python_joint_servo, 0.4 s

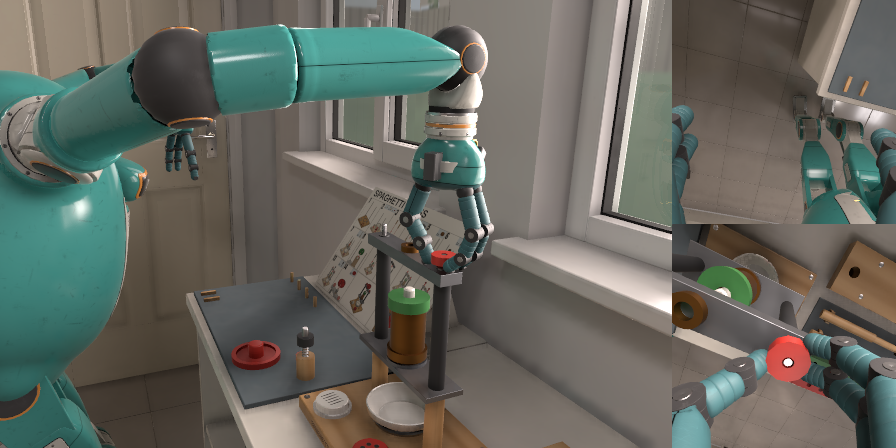R joints 69 105 -58 74 -74 93 -118, 378 -625 303, -1 1 -100, 30 -96 -1, 20, tips 0 -17 145, 12 22 146, -12 18 146. L joints 86 80 -56 127 -75 95 -22, 357 235 288, 0 0 -100, 0 -100 0, 126, tips 0 75 145, 12 -74 147, -12 -74 147. Torso joints 473. Base. Camera -101 -1084 521, 55 79 -27, 82 -57 1
right.servo_j([1.197, 1.835, -1.015, 1.297, -1.294, 1.628, -2.052])
right.gripper.move(0.020)
right.move_thumb(0.000, -0.017, 0.145)
right.move_index(0.012, 0.022, 0.146)
right.move_middle(-0.012, 0.018, 0.146)
left.servo_j([1.509, 1.398, -0.977, 2.212, -1.314, 1.661, -0.379])
left.gripper.move(0.126)
left.move_thumb(0.000, 0.075, 0.145)
left.move_index(0.012, -0.074, 0.147)
left.move_middle(-0.012, -0.074, 0.147)
torso.move(0.473)
base.move(0.000, 0.000, 0.000)

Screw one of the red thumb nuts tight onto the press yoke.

right.servo_j([1.193, 1.823, -1.004, 1.282, -1.305, 1.634, -1.151])
right.gripper.move(0.005)
right.move_thumb(0.000, 0.011, 0.130)
right.move_index(0.012, -0.002, 0.137)
right.move_middle(-0.012, -0.003, 0.137)
left.servo_j([1.509, 1.395, -0.978, 2.211, -1.315, 1.661, -0.378])
